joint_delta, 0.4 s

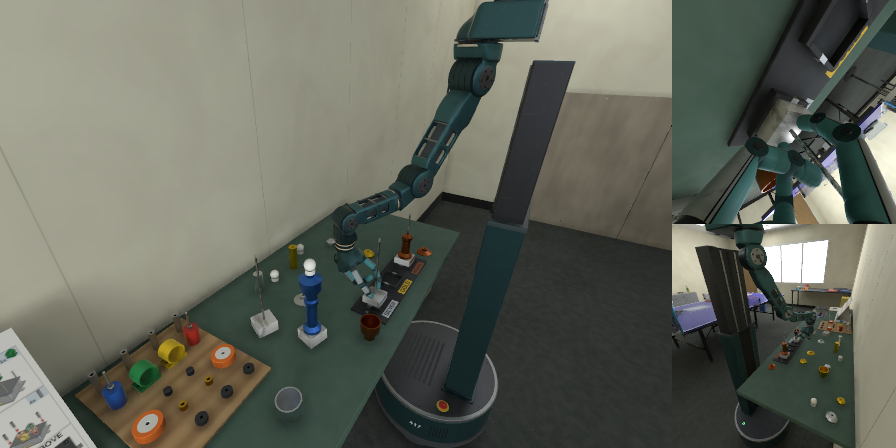R joints -60 24 57 0 -81 -120, 199 366 49, -64 1 -77, -77 0 64, 37, tips 0 30 106, 23 13 153, -21 12 153. Torso joints 806. Base. Camera -99 1095 697, 44 -76 -47, -86 -50 1

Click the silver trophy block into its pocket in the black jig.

R493496485486523513501t500500499i498499498m497501500 T498
